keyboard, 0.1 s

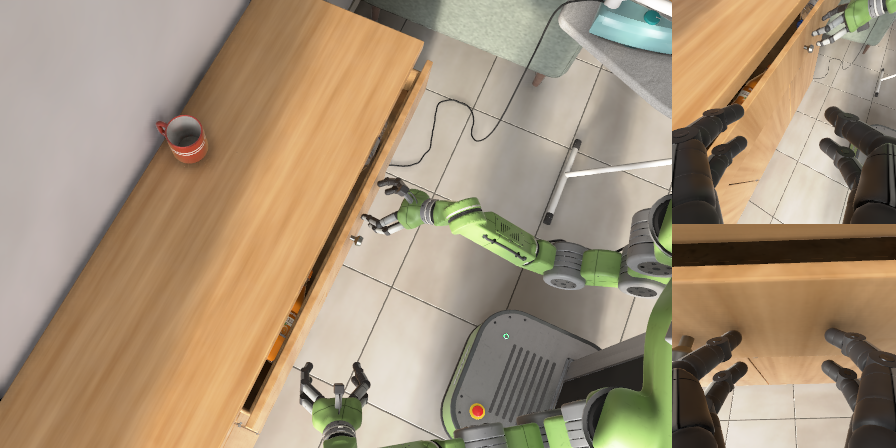R 139 1534 598, -71 62 34, 43 0 90, 80, tips 19 -48 146, 18 48 147, -18 48 147, -18 -48 147. L 25 1364 164, -6 65 75, 100 7 2, 78, tips 18 47 147, 18 -47 147, -18 -47 147, -18 47 147. Camera 2359, 2 94 34, 100 -2 0

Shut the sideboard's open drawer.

R> a11 f1 w6 j1 x1
